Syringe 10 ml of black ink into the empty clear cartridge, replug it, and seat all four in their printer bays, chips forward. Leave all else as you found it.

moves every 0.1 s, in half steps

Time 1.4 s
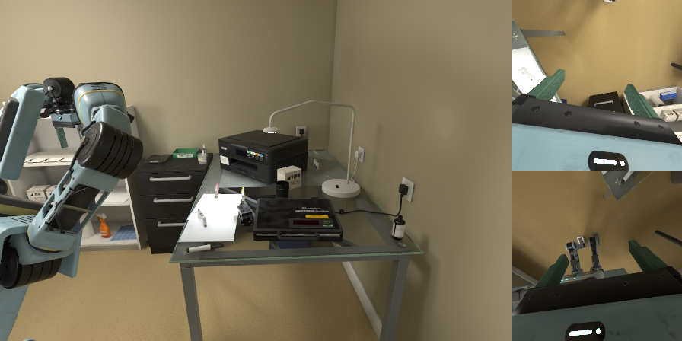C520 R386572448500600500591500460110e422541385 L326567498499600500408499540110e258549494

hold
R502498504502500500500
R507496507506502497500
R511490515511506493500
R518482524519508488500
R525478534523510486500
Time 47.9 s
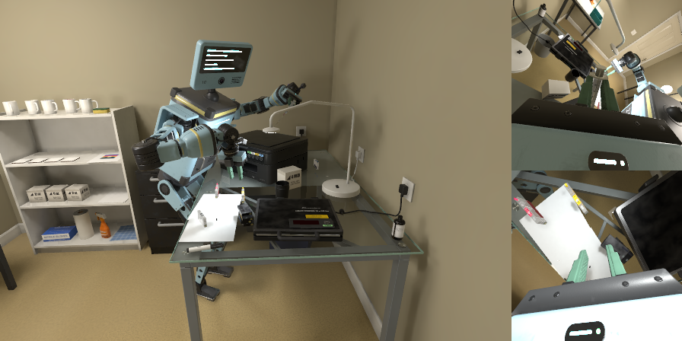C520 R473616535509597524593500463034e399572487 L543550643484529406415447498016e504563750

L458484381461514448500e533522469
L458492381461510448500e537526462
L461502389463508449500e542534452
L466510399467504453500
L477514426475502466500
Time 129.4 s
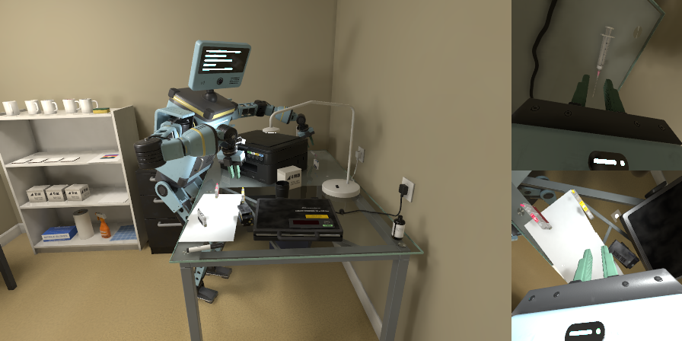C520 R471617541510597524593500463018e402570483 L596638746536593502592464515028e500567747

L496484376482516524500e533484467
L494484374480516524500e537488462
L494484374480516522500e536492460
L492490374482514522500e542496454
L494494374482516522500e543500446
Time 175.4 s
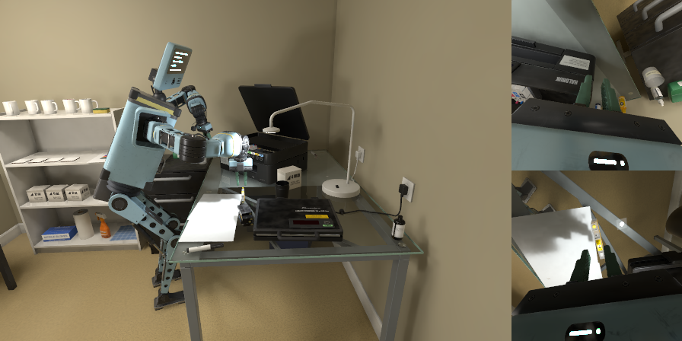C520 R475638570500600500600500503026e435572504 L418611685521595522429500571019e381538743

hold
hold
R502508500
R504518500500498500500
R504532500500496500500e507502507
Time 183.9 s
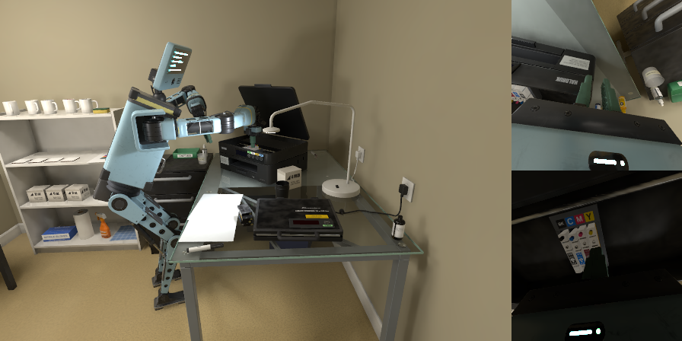C520 R488616670501600500572500430000e455566600 L418611685522595522429500571019e381538743

R500500500
R500486500
R502454502504500496500
R504422504511500491500
R508396503519500484500
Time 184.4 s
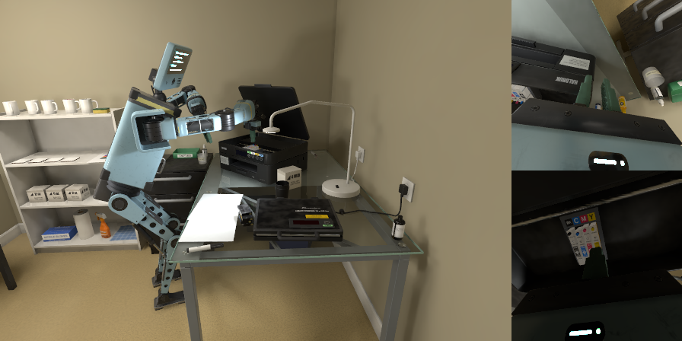C520 R489605670505600505572500430000e456562598 L418611685522595522429500571019e381538743

R510386503522500478500e513444452
R511376505526500475500e509438449
R511374505528502473500
R511372505528502473500
R511378505526500475500
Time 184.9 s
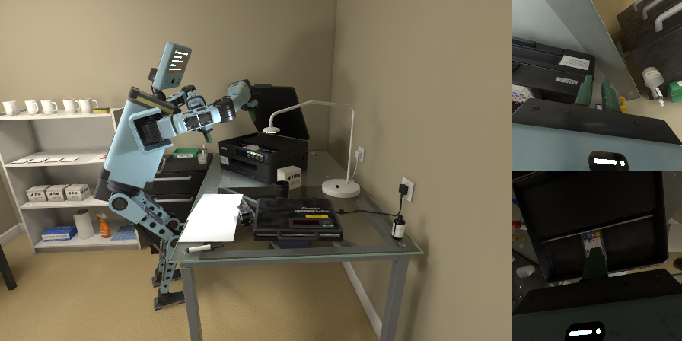C520 R492572671528592528571500430000e458547585 L418611685521595522429500571019e381538743

R513372507526500475500
R513372507528500473500e492450475
R517372510528500473500e488450481
R519374512526500475500e485456491
R524372520526500475500e482460504
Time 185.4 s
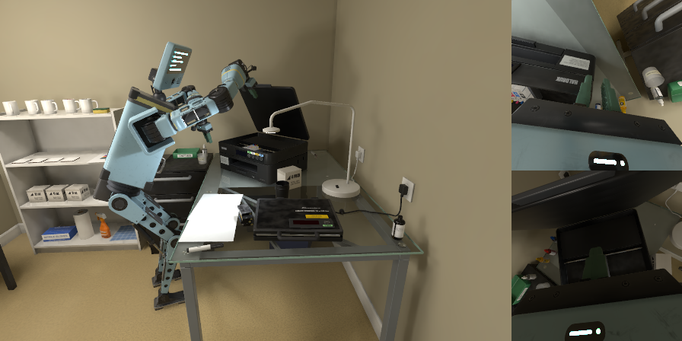C520 R496537674548573548571500430000e455535580 L418611685521595522429500571019e381538743

R531376525528500473500e483466512
R542386536528502473500e478468526
R553402547528502473500
R560430556524500476500
R562464560520500480500
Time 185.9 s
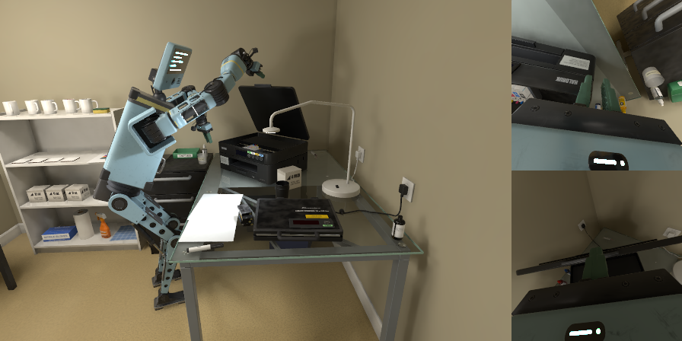C520 R508511686562547562571500430000e450528589 L418611685521595522429500571019e381538743

R555504553513500489500
R544534544507500493500
R536546535
R529546527
R518534520
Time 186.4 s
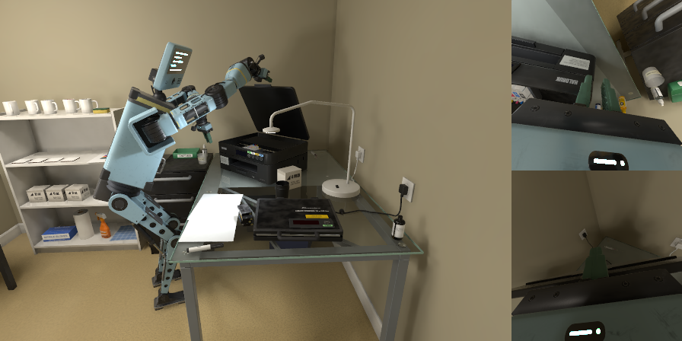C520 R519520695564542565571500430000e447533601 L418611685521595522429500571019e381538743

R511524513
R505512506
hold
hold
R491506489498500502500
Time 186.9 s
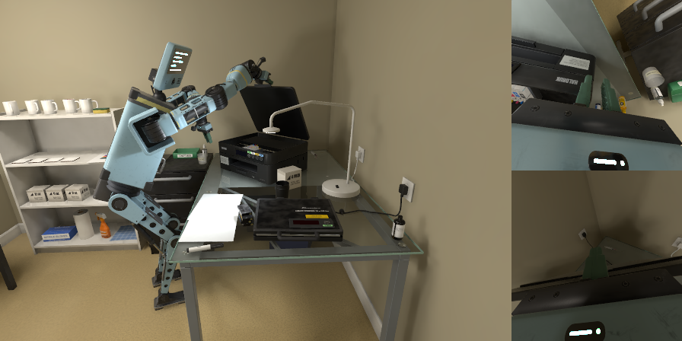C520 R519522696564542565571500430000e447534603 L418611685521595522429500571019e381538743

R478514478496500504500
R464524461494500505500e535506428
R453534450495500507500
R444546441493500509500
R438558436491500509500
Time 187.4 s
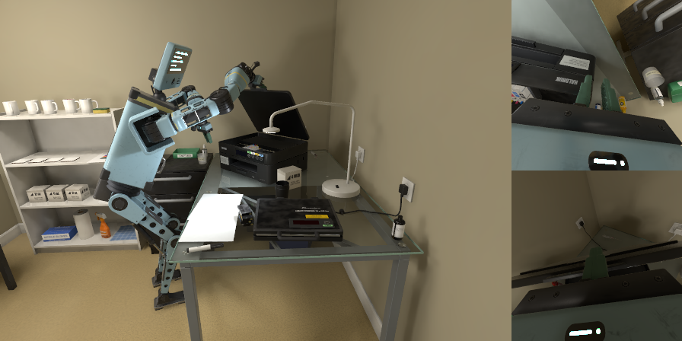C520 R509529686562547563571500430000e455537585 L418611685521595522429500571019e381538743

R435566432489500509500
R435574434489500511500e517520424
R438578440489500511500e511518431
R442584443489498511500
R445590447487498511500
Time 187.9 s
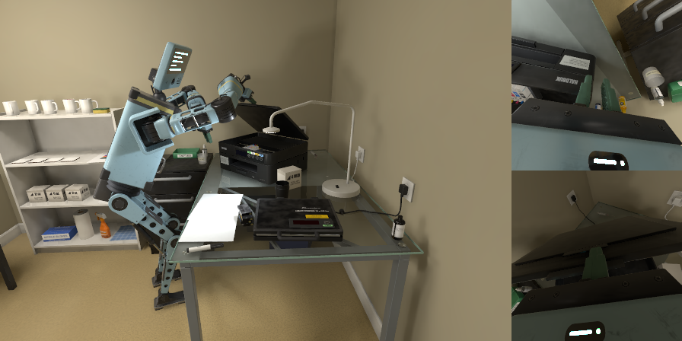C520 R492552668557559557571500430000e460544565 L418611685522595522429500571019e381538743

R451598452487500511500
R456600458487500511500
R462604463489500513500e503534470
R467608467489500511500e503538470
R473610472489500511500e502540482
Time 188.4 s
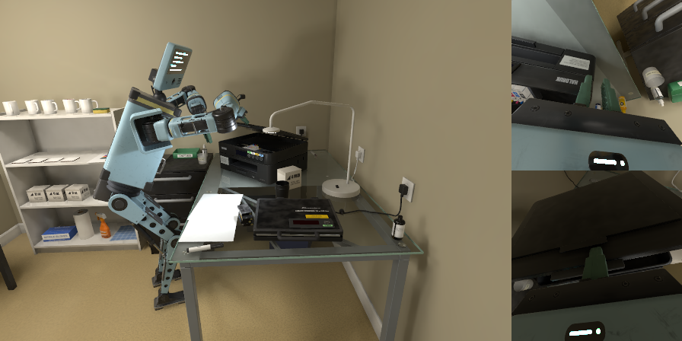C520 R481580658550570550571500429000e461554554 L418611685521595522429500571019e381538743

R478604478489500511500e503542486
R484592483491500509500e501536492
R489586489491500509500e502534496
R493562495495500507500
R496548496494500505500
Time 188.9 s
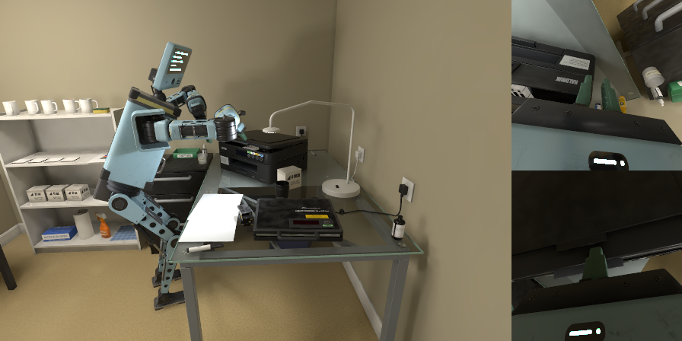C520 R478601654545577545571500429000e461564552 L418611685521595522429500571019e381538743

R498538496
R498530498496498502500
R498526498
hold
R502504500
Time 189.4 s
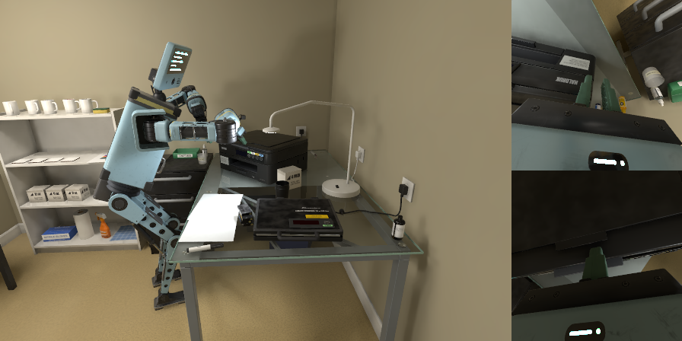C520 R477606654544578544571500430000e461567553 L418611685521595522429500571019e381538743

hold
hold
hold
R500496498500502502511 L500500500500500500521
R498488496500502502540 L500500500500500500540
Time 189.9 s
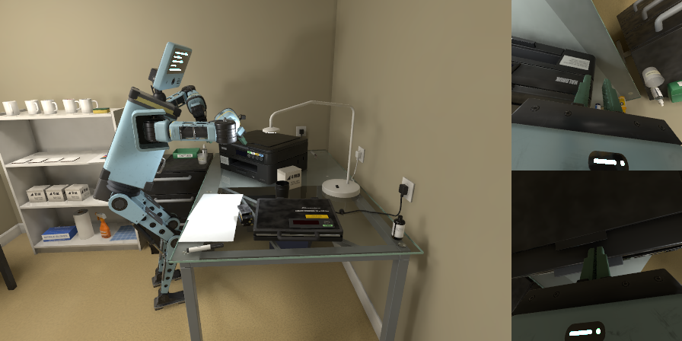C520 R477606654543579544571500429010e461567552 L418611685521595522429500571030e381538743

R491472491500500500500 L500500500500500500538
R485458485500500500540 L500500500500500500540
R482456480500500500539 L500500500500500500530
R478460478500500500540e496472480 L500500500500500500537
R478462476500500500539
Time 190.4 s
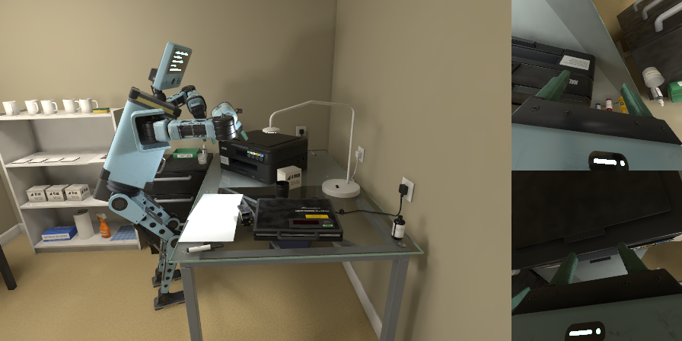C520 R472596649544579544571500429082e461562549 L418611685521595522429500571101e381538743

R476464476500500500535 L500500500500500500516
R478468478
R480470480
R484478483
R489488489
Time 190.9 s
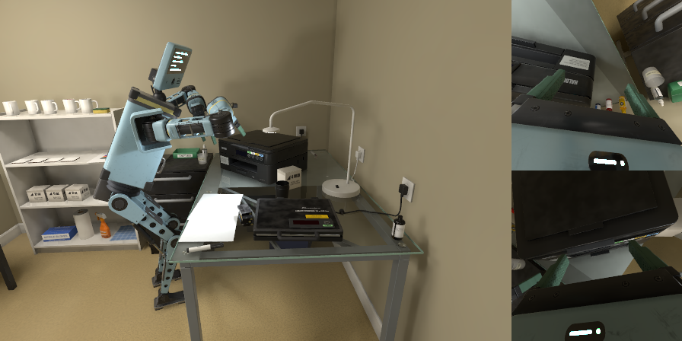C520 R467588644543579544571500429110e459557545 L418611685522595522429500571110e381538743

R498494496
hold
hold
hold
hold
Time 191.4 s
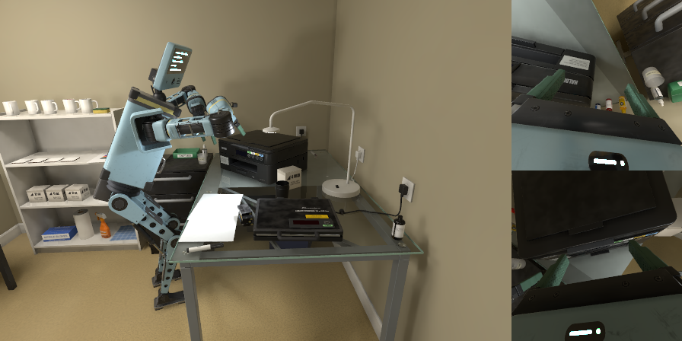C520 R467588643543579544571500429110e459557544 L418611685521595522429500571110e381538743

hold
hold
hold
hold
hold
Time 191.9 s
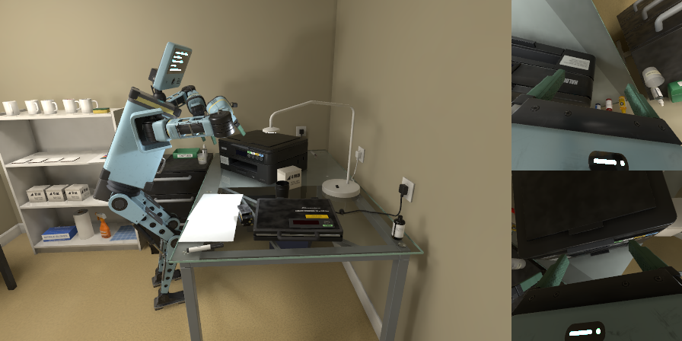C520 R467588643543579544571500429110e459557544 L418611685521595522429500571110e381538743

hold
hold
hold
hold
hold
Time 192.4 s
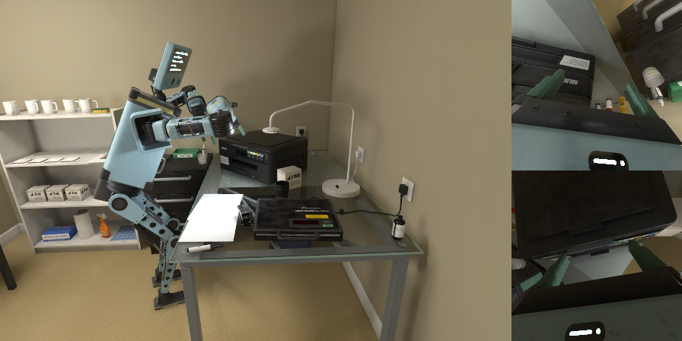C520 R467588643543579544571500429110e459557544 L418611685521595522429500571110e381538743

done
